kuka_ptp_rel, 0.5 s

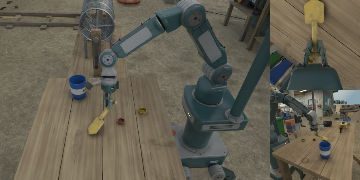R joints -10 31 92 28 54 141, 557 172 86, 2 39 -92, 55 -78 -31, 15. Base. Camera 554 857 729, -12 -77 -63, -99 10 6

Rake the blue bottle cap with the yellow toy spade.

PTP_REL {A1 -0.54, A2 -11.22, A3 17.93, A4 2.65, A5 -6.05, A6 -3.69}
GRIP(0.0)
